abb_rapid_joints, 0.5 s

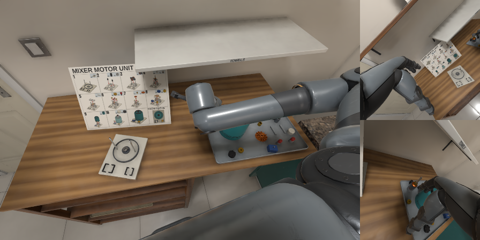R joints 48 76 -75 136 37 -97 132, 462 -253 1078, -1 1 -100, 57 -82 -2, 96, tips 17 -12 122, 29 106 123, 6 107 125, -13 40 67. L joints 15 89 44 124 110 -103 25, 390 328 1487, 0 1 -100, -94 34 0, 96, tips 17 13 122, 29 -106 123, 6 -107 125, -18 -107 121. Torso joints 844. Base. Head -20 54. Camera 120 -25 1590, 56 -20 -80, -34 -94 0
T_ROB_R: MoveAbsJ [48.3,75.7,-75.4,136.0,37.3,-97.3,131.9], vmax, fine, tool0;
T_ROB_R: g_MoveTo 96.0;
T_ROB_R: Set_thumb [16.5,-12.4,122.0];
T_ROB_R: Set_index [29.1,106.4,123.3];
T_ROB_R: Set_middle [5.6,106.9,124.9];
T_ROB_R: Set_ring [-13.1,40.2,66.5];
T_ROB_L: MoveAbsJ [14.8,88.7,43.9,124.3,109.8,-103.1,25.1], vmax, fine, tool0;
T_ROB_L: g_MoveTo 96.0;
T_ROB_L: Set_thumb [16.9,12.7,121.9];
T_ROB_L: Set_index [29.1,-106.0,123.5];
T_ROB_L: Set_middle [5.6,-106.9,124.6];
T_ROB_L: Set_ring [-18.0,-107.0,121.0];
Set_torso [844.3];
Set_base [0.0,0.0,0.0];
Set_head [-19.7,53.6];

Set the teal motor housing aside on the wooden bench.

T_ROB_R: MoveAbsJ [44.0,90.2,-67.2,135.3,50.3,-96.7,139.2], vmax, fine, tool0;
T_ROB_R: Set_thumb [16.7,-12.2,122.0];
T_ROB_R: Set_index [29.3,106.6,123.2];
T_ROB_R: Set_middle [5.6,106.5,124.8];
T_ROB_R: Set_ring [-13.3,40.0,65.8];
T_ROB_L: MoveAbsJ [14.9,88.7,43.9,124.3,109.8,-103.1,25.1], vmax, fine, tool0;
Set_base [0.2,0.0,0.0];
